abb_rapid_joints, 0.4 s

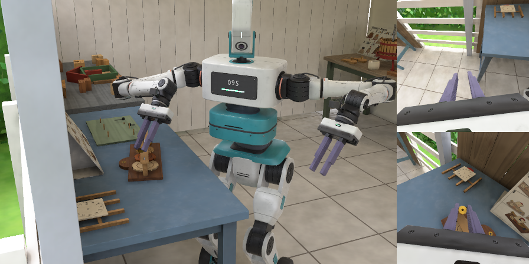R joints 75 53 -70 132 -135 91 74, 512 -203 123, 70 -2 -71, -4 -100 0, 24. L joints 84 107 -77 119 -77 56 -12, 433 434 141, 61 -25 -75, -39 -92 0, 30. Torso joints 285. Base. Camera 1773 743 784, -81 -45 -36, -48 88 -1
T_ROB_R: MoveAbsJ [75.1,53.3,-69.7,132.1,-134.9,90.9,74.0], vmax, fine, tool0;
T_ROB_R: g_MoveTo 24.4;
T_ROB_L: MoveAbsJ [84.5,106.7,-76.7,118.6,-76.6,55.8,-12.5], vmax, fine, tool0;
T_ROB_L: g_MoveTo 30.1;
Set_torso [285.4];
Set_base [0.0,0.0,0.0];

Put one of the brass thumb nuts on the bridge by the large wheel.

T_ROB_R: MoveAbsJ [74.4,49.9,-70.9,130.4,-136.9,91.2,74.5], vmax, fine, tool0;
T_ROB_R: g_MoveTo 0.0;
T_ROB_L: MoveAbsJ [84.5,106.8,-76.8,118.5,-76.5,55.7,-12.6], vmax, fine, tool0;
